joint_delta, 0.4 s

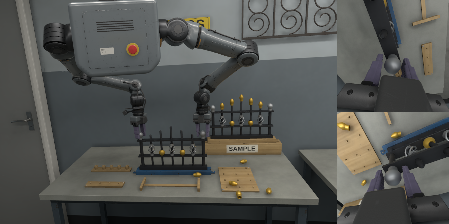R joints -8 75 -36 115 -54 -32 -45, 234 -399 998, 0 0 -100, 44 90 0, 43. L joints 60 2 -103 84 -73 -29 40, 322 -51 998, 0 0 -100, -75 66 -1, 43. Torso joints 696. Base. Camera -1088 -66 1468, 97 -11 -24, -12 -99 -6

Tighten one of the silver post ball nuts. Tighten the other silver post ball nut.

R536512454503511503007500 L501497501497495502992500 B500500500
